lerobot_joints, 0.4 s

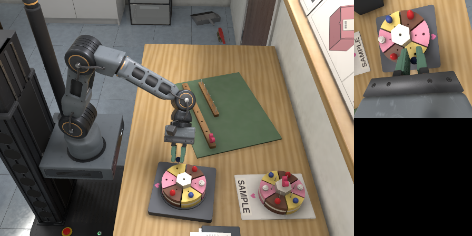R joints 9 9 110 -50 67 -70, 442 -195 103, -6 -70 -71, -100 9 -1, 17. Torso joints 283. Base. Camera 467 -886 1002, -3 70 -72, 100 4 0
{"j1.pos": 9.1, "j2.pos": 9.5, "j3.pos": 109.8, "j4.pos": -49.8, "j5.pos": 66.8, "j6.pos": -70.4, "grip.pos": 18, "t1.pos": 283.2, "forward.pos": 0.0, "left.pos": 0.0, "turn_left.pos": 0.0}

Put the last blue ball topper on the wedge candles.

{"j1.pos": 11.5, "j2.pos": 10.7, "j3.pos": 108.5, "j4.pos": -49.7, "j5.pos": 67.3, "j6.pos": -70.7, "grip.pos": 16, "t1.pos": 283.2, "forward.pos": 0.1, "left.pos": 0.0, "turn_left.pos": 0.0}
